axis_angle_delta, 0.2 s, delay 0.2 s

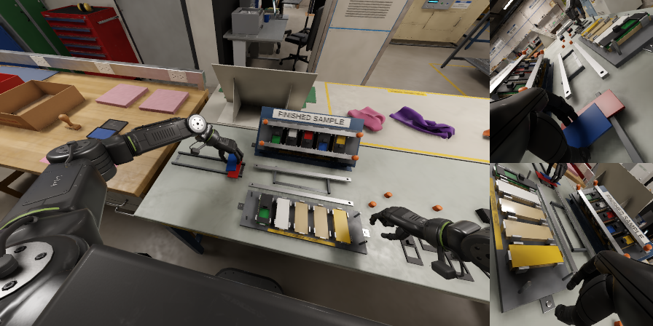R 348 -323 942, 2 1 -100, 79 61 2, 14, tips 13 21 104, 13 58 105, 5 37 62, -9 33 56, -18 33 49. L 521 160 904, 1 -15 -99, -14 98 -15, 37, tips 12 -14 105, 20 -63 105, 6 -64 105, -8 -34 55, -18 -33 49. Base. Camera 125 16 1425, 60 14 -79, 22 -97 0

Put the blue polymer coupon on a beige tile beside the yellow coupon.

right position: -0.4 -10.8 0.0; rotation: 0.00 0.01 -1.00 35.1; gripper: 1.3; thumb: 0.0 0.0 0.0; index: -0.1 0.0 0.0; middle: 0.0 0.0 -0.1; little: 0.0 0.0 0.0
left position: 0.0 -0.1 0.7; rotation: 0.86 0.51 -0.08 0.3; gripper: 2.1; thumb: 0.1 -1.4 -0.3; index: -0.1 1.0 -0.2; middle: -0.1 0.9 -0.2; ring: 0.0 0.0 -0.4; little: 0.1 -0.1 -0.3
base: 0.0 0.0 0.0
